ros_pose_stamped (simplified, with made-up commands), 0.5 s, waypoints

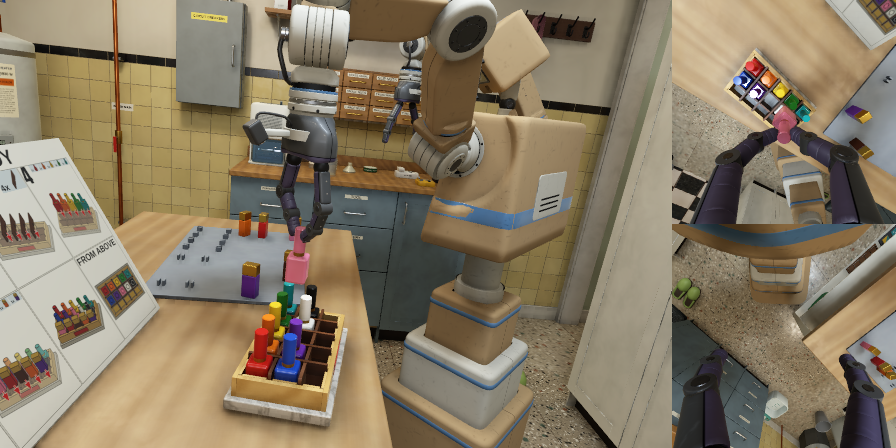R 279 50 1140, 0 0 -100, 0 100 0, 126, tips 0 -74 146, 0 74 147. L -17 687 1054, 1 0 -100, 99 -14 1, 10, tips 0 14 145, 0 -13 146. Base. Camera -418 1071 1223, 64 -72 -27, -73 -68 10
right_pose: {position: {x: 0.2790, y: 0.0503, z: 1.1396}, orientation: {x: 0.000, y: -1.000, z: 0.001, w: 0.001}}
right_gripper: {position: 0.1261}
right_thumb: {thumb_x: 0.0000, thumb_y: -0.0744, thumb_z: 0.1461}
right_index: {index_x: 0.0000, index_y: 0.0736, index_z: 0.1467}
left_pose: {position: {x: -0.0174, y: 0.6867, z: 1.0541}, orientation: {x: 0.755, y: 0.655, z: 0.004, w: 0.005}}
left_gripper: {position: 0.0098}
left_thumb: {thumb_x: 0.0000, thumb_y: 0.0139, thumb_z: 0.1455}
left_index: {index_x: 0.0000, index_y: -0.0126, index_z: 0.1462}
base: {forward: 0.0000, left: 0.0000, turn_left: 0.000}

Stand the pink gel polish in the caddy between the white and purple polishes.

right_pose: {position: {x: 0.2786, y: 0.0505, z: 1.1389}, orientation: {x: 0.000, y: -1.000, z: 0.001, w: 0.001}}
left_pose: {position: {x: -0.0453, y: 0.6989, z: 0.9981}, orientation: {x: 0.757, y: 0.654, z: 0.002, w: 0.000}}
left_gripper: {position: 0.0000}
left_thumb: {thumb_x: 0.0000, thumb_y: -0.0015, thumb_z: 0.1390}
left_index: {index_x: 0.0000, index_y: 0.0099, index_z: 0.1356}
